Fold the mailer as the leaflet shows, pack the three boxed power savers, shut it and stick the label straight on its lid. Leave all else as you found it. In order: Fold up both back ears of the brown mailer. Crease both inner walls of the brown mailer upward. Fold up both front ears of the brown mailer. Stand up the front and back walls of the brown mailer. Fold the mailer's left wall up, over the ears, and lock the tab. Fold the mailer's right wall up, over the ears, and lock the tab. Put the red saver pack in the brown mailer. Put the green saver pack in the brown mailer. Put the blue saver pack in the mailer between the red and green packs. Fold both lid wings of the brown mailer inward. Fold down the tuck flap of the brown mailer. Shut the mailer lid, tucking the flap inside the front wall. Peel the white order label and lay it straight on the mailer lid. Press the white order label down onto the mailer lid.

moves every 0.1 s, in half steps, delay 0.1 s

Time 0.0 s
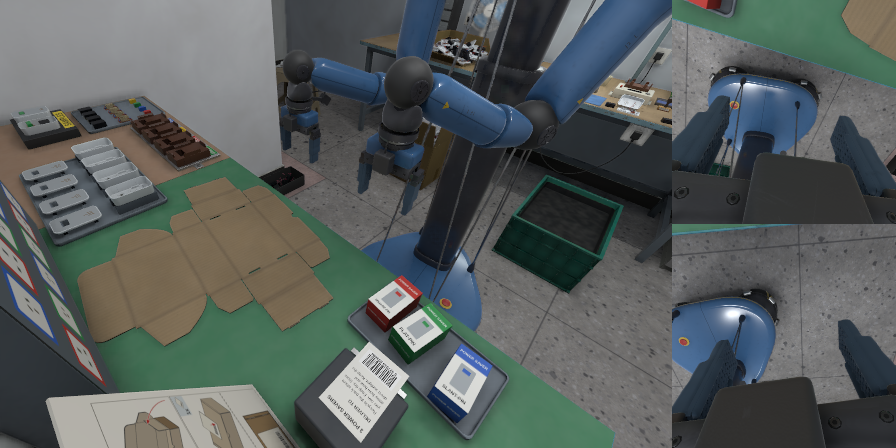C542 R482615449500600500421500561094e555571479 L532598377500600500421500561094e605563401

hold
B502498498
B507492493
B514484486
B521475480
B527469475
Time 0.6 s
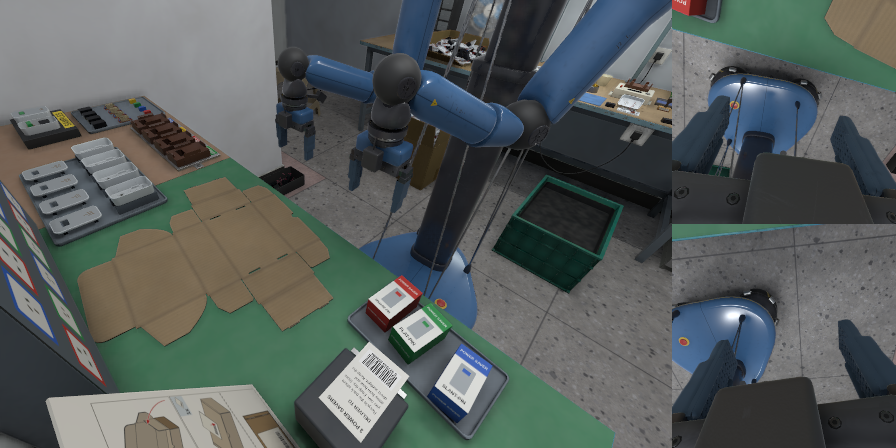C542 R475614454499600500423499564094e548571480 L522597380499600500423499564094e594563401

B531464471
B533462468
B533460466
B533461467
B531464469
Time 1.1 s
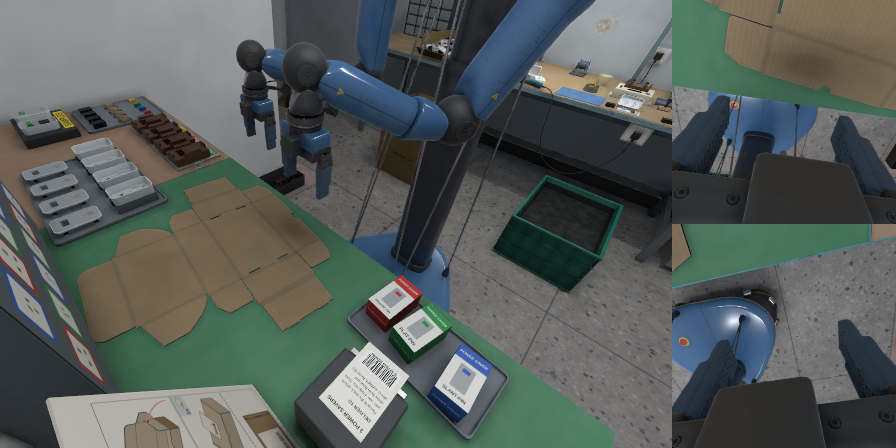C542 R446615470500600500431500573094e523571487 L484598391500600500431500573094e559563403

B527468473
B522473477
B517480483
B511489490
hold
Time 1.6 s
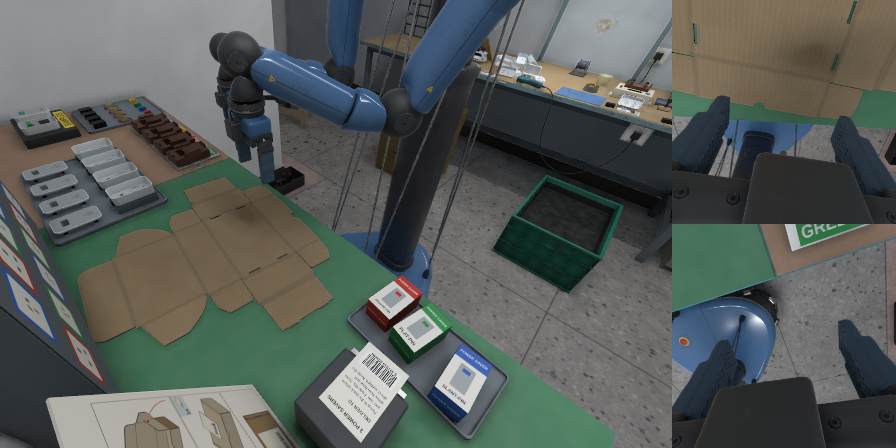C542 R429616482500600500437500578094e507571493 L460598400500600500437501578094e537563406

hold
hold
hold
hold
hold
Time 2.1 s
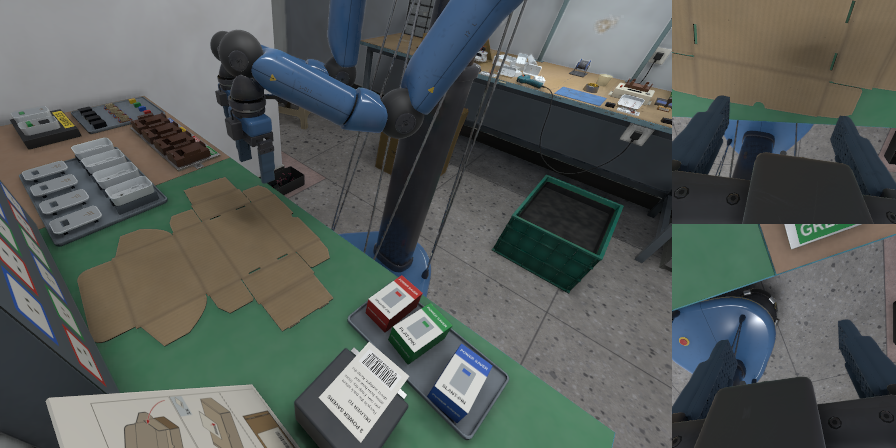C542 R431615482500600500437500578094e508571493 L462597400500600500437500578094e538563406

hold
hold
hold
hold
E503500
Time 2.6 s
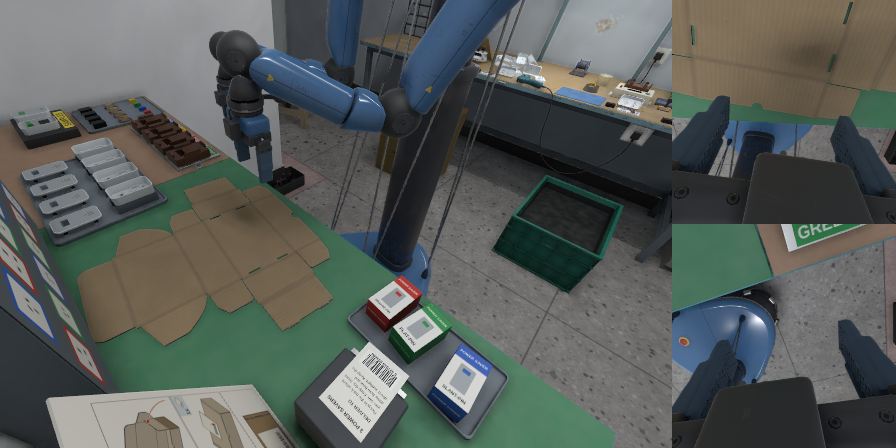C542 R430615482500600500437500578094e508571493 L462597400500600500437500578094e537563406

E522503
E552507
E582511
E597513
E591512
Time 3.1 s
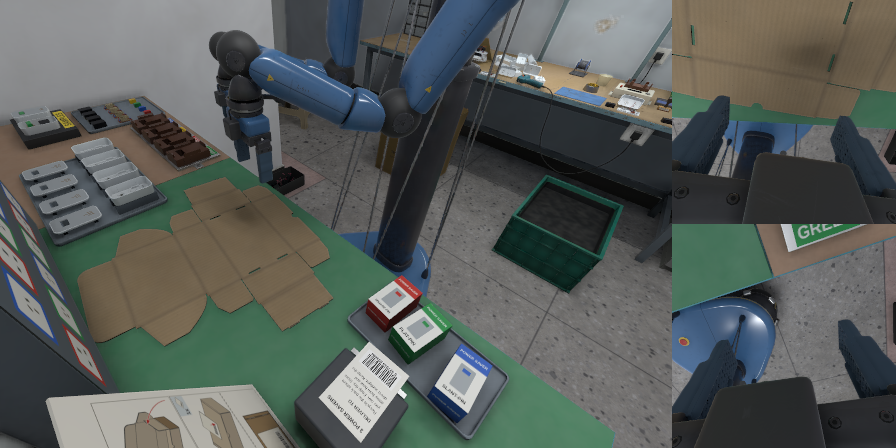C542 R430615482500600500437500578094e508571493 L461598400500600500437500578094e537563406

E565509
hold
hold
hold
hold
